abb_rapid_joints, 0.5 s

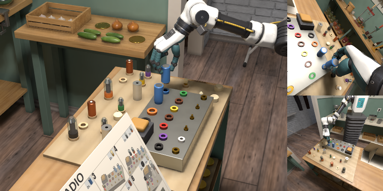R joints 20 36 89 44 -73 -14, 523 -418 160, 0 0 -100, 97 24 0, 24, tips 15 27 124, 24 67 125, 6 66 125, -10 43 56, -22 42 51. Torso joints 458. Base. Camera 636 896 882, -2 -84 -53, -100 3 0
MoveAbsJ [19.8,35.7,89.4,44.4,-73.3,-14.3], vmax, fine, tool0;
g_MoveTo 24.3;
Set_thumb [15.4,27.3,124.4];
Set_index [24.2,67.3,125.3];
Set_middle [5.7,66.0,125.0];
Set_ring [-10.1,43.1,55.7];
Set_little [-22.0,41.9,50.9];
Set_torso [458.2];
Set_base [0.0,0.0,0.0];

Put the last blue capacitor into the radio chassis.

MoveAbsJ [19.4,34.9,88.0,44.0,-71.9,-15.3], vmax, fine, tool0;
g_MoveTo 9.5;
Set_thumb [17.2,44.1,120.0];
Set_index [22.8,58.3,123.0];
Set_middle [6.3,58.4,122.3];
Set_ring [-10.2,43.4,55.5];
Set_little [-21.6,41.9,51.0];
